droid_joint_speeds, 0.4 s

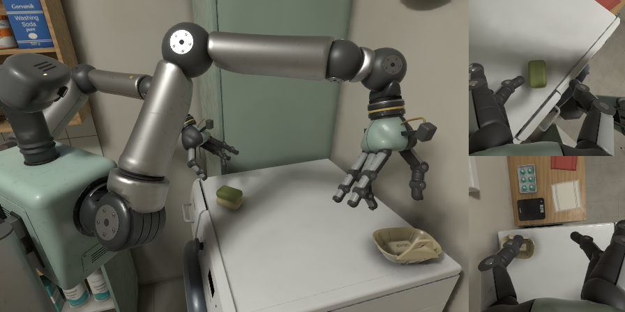R joints 152 3 113 87 4 71 -14, 324 -681 245, -30 -29 -91, -70 71 0, 79, tips 0 -49 145, 23 103 129, 0 48 147, -23 102 130. L joints 122 13 -96 105 -38 25 -162, 409 -205 136, -7 -63 -77, -99 12 0, 75, tips 0 47 145, 23 -98 133, 0 -45 146, -23 -96 135. Torso joints 853. Camera -185 -647 550, 76 47 -45, 51 -86 -3

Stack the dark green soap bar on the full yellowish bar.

[-0.01, 0.01, 0.00, -0.02, 0.00, 0.00, 0.00, 0.38, 0.000, 0.000, 0.000, 0.000, 0.000, 0.000, 0.000, 0.000, 0.000, 0.000, 0.000, 0.000, 0.20, 0.31, 0.23, 0.28, -0.12, 0.20, 0.20, 0.39, 0.000, -0.002, 0.000, 0.000, -0.004, -0.004, 0.000, 0.000, 0.000, 0.000, -0.006, -0.005, 0.000]
